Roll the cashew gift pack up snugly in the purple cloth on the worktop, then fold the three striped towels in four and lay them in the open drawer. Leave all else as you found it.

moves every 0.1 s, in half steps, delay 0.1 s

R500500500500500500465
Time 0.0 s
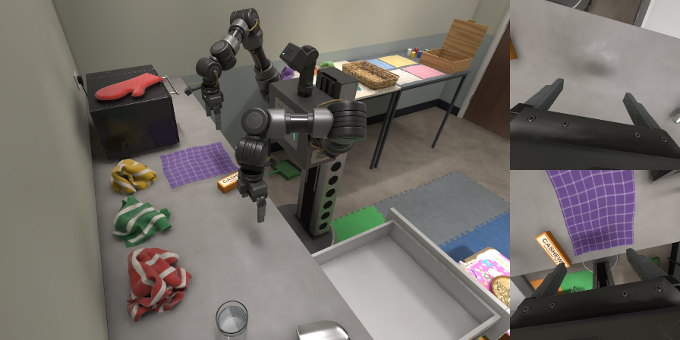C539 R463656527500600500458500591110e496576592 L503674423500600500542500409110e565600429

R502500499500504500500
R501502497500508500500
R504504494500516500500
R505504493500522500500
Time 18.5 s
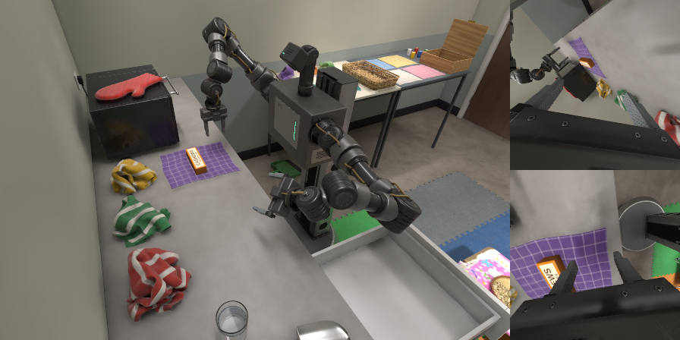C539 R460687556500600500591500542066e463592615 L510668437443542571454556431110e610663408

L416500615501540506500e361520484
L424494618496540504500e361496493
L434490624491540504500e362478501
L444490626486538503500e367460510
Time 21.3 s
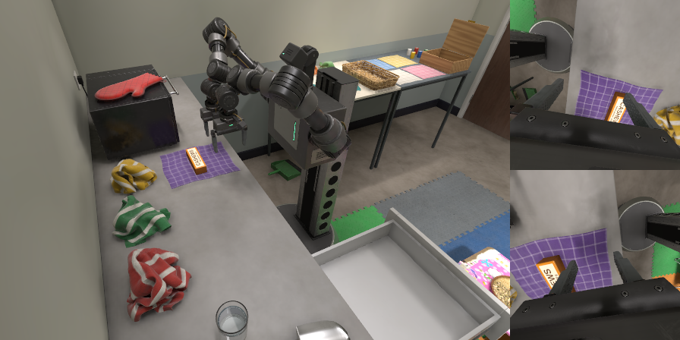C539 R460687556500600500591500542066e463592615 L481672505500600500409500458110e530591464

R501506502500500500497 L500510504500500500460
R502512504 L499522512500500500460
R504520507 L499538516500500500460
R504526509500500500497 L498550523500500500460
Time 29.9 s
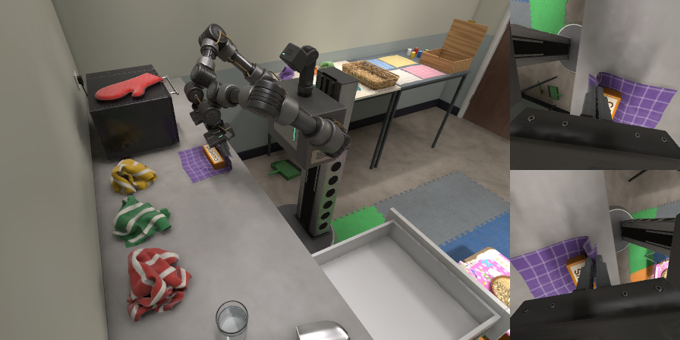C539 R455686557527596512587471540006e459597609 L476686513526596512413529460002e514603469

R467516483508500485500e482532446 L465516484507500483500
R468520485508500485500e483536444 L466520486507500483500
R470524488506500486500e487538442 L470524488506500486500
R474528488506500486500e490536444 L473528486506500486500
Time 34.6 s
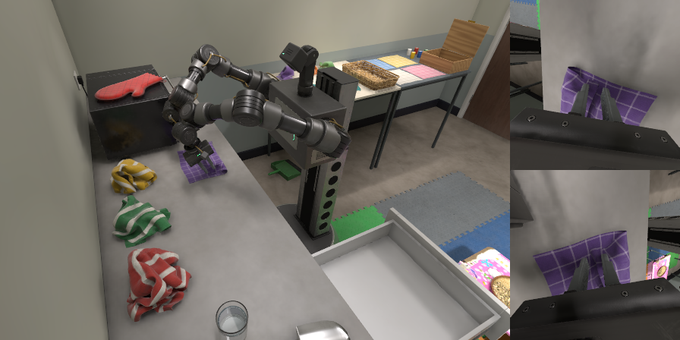C539 R438700548534593515584463540024e452612589 L458700504533593516416537461024e501616482

R488478495496500511500 L489456478489500519500
R488470495494500514500 L504442467489500523500
R490466494493500517500 L521432461490500525500
R499460494493500517500 L534428452489500523500
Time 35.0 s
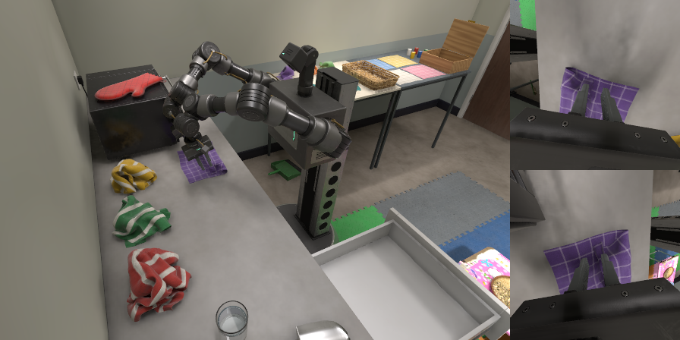C539 R435696547527595513586470540024e453609590 L456692500521597510412524459024e506609479

R511458495493500517500 L541430447490500521500
R519458497493500517500 L545438442494500514500
R522460496493500517500 L549446440496500506500e572456456
R528466489492500515500 L551452437497500504500
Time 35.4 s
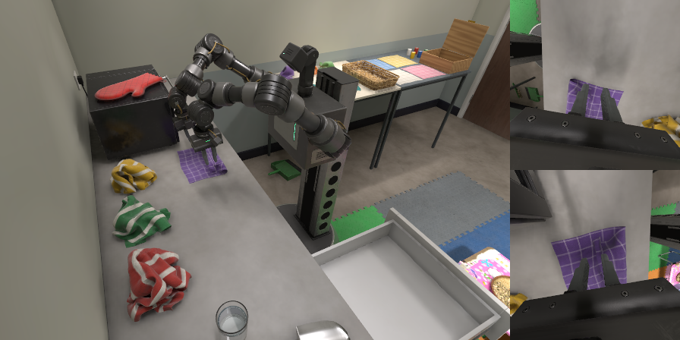C539 R436689546517598508589481542024e456603597 L463679491508600504410509458024e521597466

R533474481493500512500 L552454434497500504500
R538484477494500510500 L554452433497500504500
R540492472495500509500 L554452433497500504500
R541500471496500506500 L552452434497500504500
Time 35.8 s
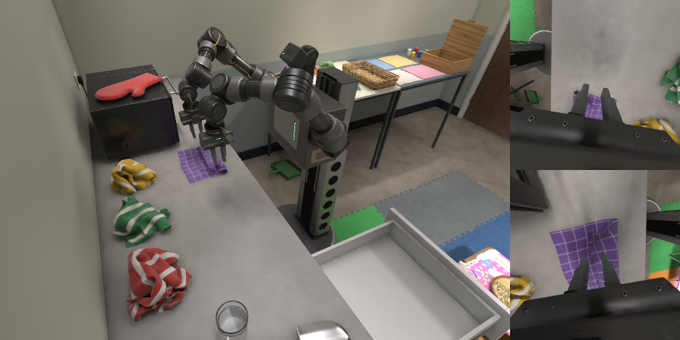C539 R443683543506600503590493542024e459598601 L474668477504600502409504458024e535590458

R541502471498500505500 L551454437497500504500e569474482
R534500474498500505500 L544460445e561478488
R530500479 L537466453499500503500e549482491
R523500484497500504500 L527474464
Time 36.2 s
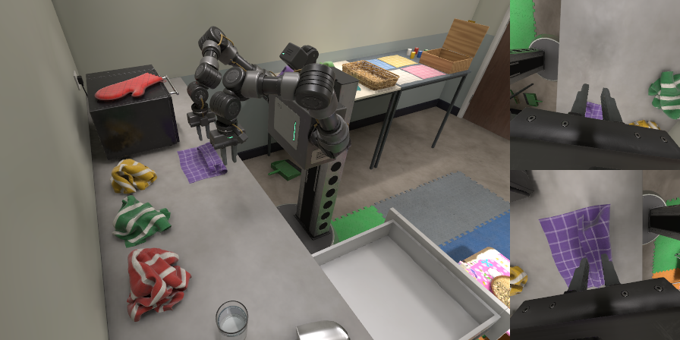C539 R450683538502600501591497542024e461597599 L483660465501600501409501458024e548586453

R514500488 L519480475498500501500
R506500495 L510490488
L504496496
hold
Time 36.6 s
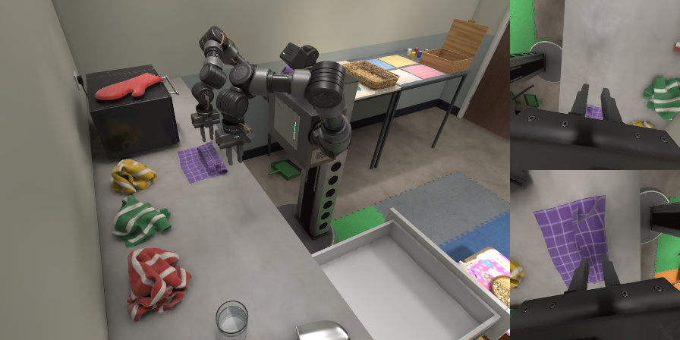C539 R454683535500600500591500542024e461597597 L488655459500600501409500458024e554584453

R500500500
hold
R504504500500500500540
R510510497500500500540
R518522496500500500540
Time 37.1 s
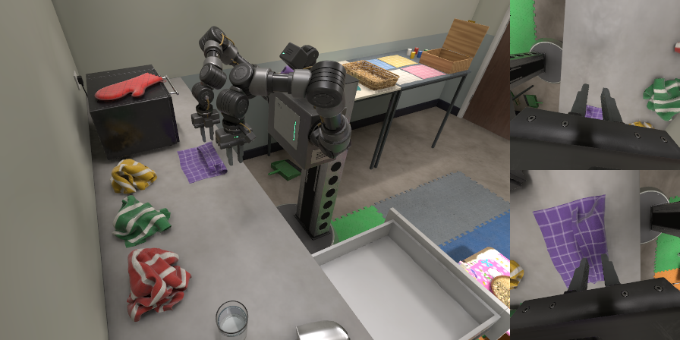C539 R454683535500600500591500542026e461597597 L489655458500600500409500458024e554584453

R524532495
R526540494
R526542494
R520540495
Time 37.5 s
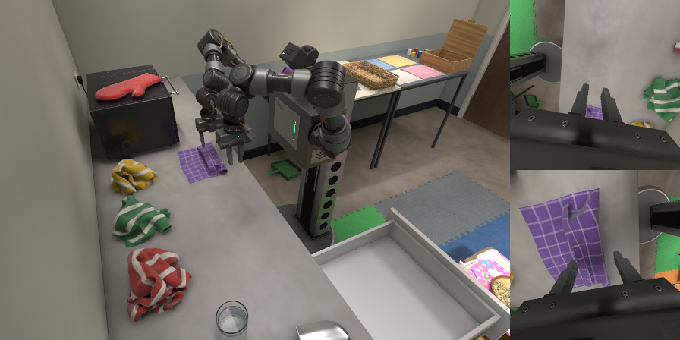C539 R458688534500600500591500542066e459599595 L489655458500600500409500458024e554584453

R510534497
R502524499
hold
hold
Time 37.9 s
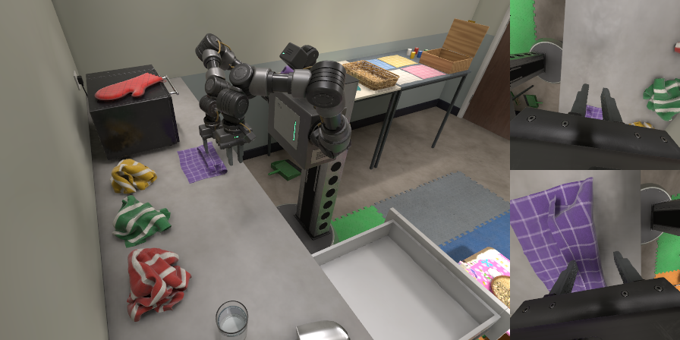C539 R461695533500600500591500542066e457603592 L489655458500600500409500458024e554584453

hold
R500506500
R495512498
R489510496
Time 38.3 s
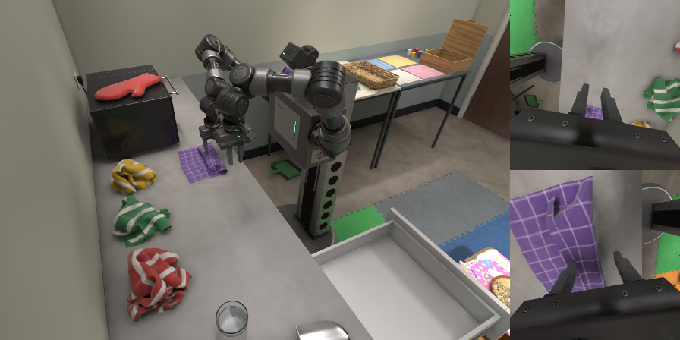C539 R461697533500600500591500542066e457603592 L489655458500600500409500458024e554584453

R486506494
R486506494
R488512493
R491518495
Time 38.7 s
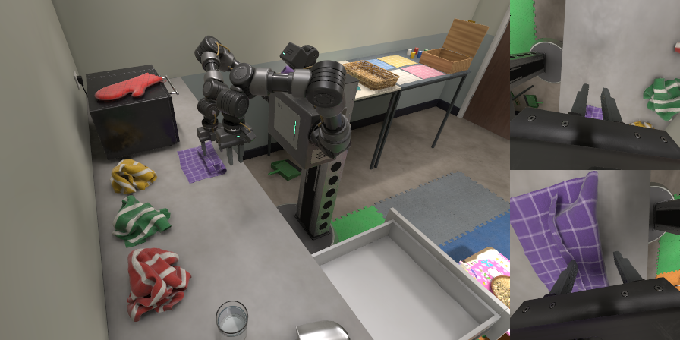C539 R459697532500600500591500542066e456605591 L489655458500600500409500458024e554584453

R495526498
R500532500
R503538501
R504544503
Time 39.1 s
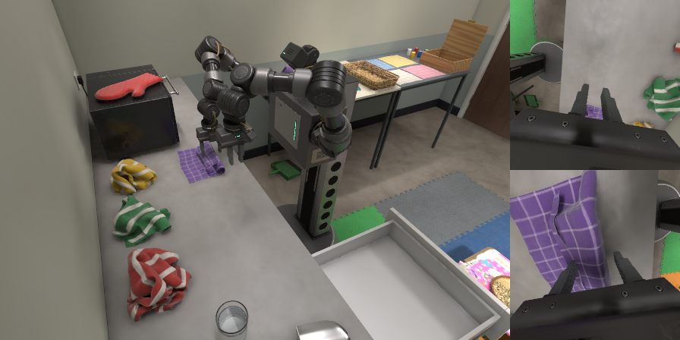C539 R457698531497600498591503542067e456605591 L489655459500600500409500458024e554584452

R506550504
R507550505
hold
hold
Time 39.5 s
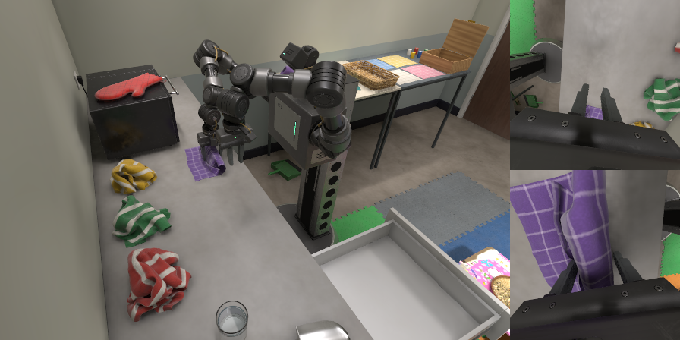C539 R457705532498600500591502542066e454609589 L488656458500600500409500458024e554584453

hold
hold
L500500500
R499502498
